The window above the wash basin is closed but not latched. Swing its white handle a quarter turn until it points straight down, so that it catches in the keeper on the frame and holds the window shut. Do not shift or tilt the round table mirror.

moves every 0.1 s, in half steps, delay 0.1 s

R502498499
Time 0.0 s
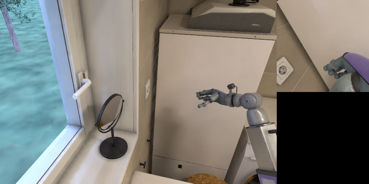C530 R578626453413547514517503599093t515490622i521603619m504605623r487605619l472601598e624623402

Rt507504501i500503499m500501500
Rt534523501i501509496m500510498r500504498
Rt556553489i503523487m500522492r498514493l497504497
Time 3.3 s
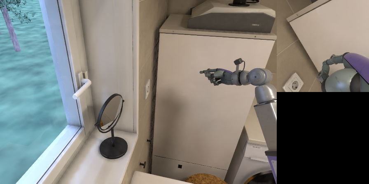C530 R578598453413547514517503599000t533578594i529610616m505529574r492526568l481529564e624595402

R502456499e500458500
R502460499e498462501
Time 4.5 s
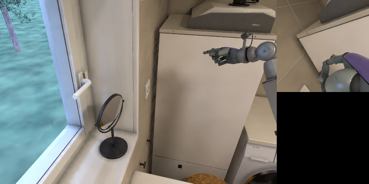C530 R578573453413547514517503599000t533578594i529610616m505529574r492526568l481529564e624570402

R502458499e500458500
R502454499e500456500
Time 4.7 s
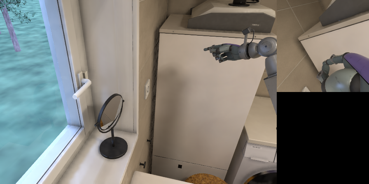C530 R578569453413547514517503599000t533578594i529610616m505529574r492526568l481529564e624566402

R502454499e500456500
R502460499e501462502
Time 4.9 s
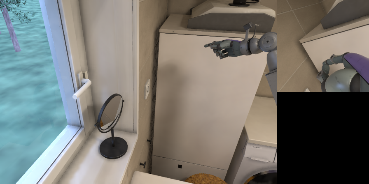C530 R578565453413547514517503599000t533578594i529610616m505529574r492526568l481529564e624562402

R502462499e500464500
R502466499e500466500
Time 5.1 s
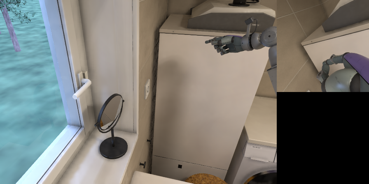C530 R578561453413547513517503599000t533578594i529610616m505529574r492526568l481529564e624558402

R502460499e500460500
R502456499e500456500
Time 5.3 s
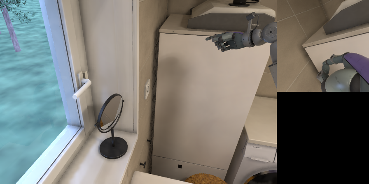C530 R578557453413547514517503599000t533578594i529610616m505529574r492526568l481529564e624554402

R502458499e500458500
R502466499e502466499
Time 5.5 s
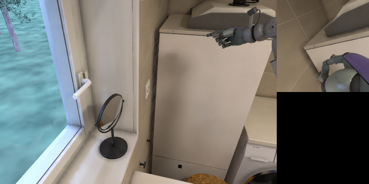C530 R578553453413547514517503599000t533578594i529610616m505529574r492526568l481529564e624550402

R502474499e502474499
R502484499
